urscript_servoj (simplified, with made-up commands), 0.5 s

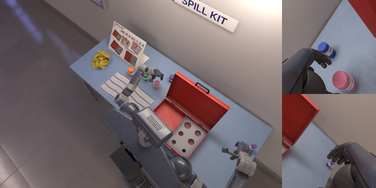R joints 82 87 -44 104 93 -98 7, 404 -356 1232, 0 0 -100, 97 26 0, 70, tips 15 4 124, 21 89 126, 4 89 125, -12 90 122, -28 92 108. L joints 69 51 -55 74 63 -74 -38, 527 429 941, 0 0 -100, -92 39 0, 68, tips 15 -5 125, 23 -88 126, 6 -88 126, -10 -40 66, -21 -39 60. Torso joints 640. Base. Camera -109 -189 2393, 27 37 -89, 76 -65 -4
right: servoj([1.4238, 1.5162, -0.7716, 1.8107, 1.6316, -1.7175, 0.1218])
right: rq_move(70)
right: set_thumb([0.015, 0.004, 0.124])
right: set_index([0.021, 0.089, 0.126])
right: set_middle([0.004, 0.089, 0.125])
right: set_ring([-0.012, 0.090, 0.122])
right: set_little([-0.028, 0.092, 0.108])
left: servoj([1.2062, 0.8844, -0.9635, 1.2836, 1.1076, -1.2995, -0.6683])
left: rq_move(74)
left: set_thumb([0.015, -0.005, 0.125])
left: set_index([0.023, -0.088, 0.126])
left: set_middle([0.006, -0.088, 0.126])
left: set_ring([-0.010, -0.040, 0.066])
left: set_little([-0.021, -0.039, 0.060])
set_torso([0.640])
set_base([0.000, 0.000, 0.0000])

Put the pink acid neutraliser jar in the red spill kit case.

right: servoj([1.4244, 1.5146, -0.7728, 1.8121, 1.6305, -1.7166, 0.1215])
right: set_thumb([0.015, 0.005, 0.124])
right: set_little([-0.028, 0.092, 0.109])
left: servoj([1.1978, 0.8013, -0.9846, 1.2034, 1.0763, -1.1991, -0.7574])
left: rq_move(73)
left: set_little([-0.021, -0.039, 0.059])
set_base([0.000, 0.000, -0.0001])
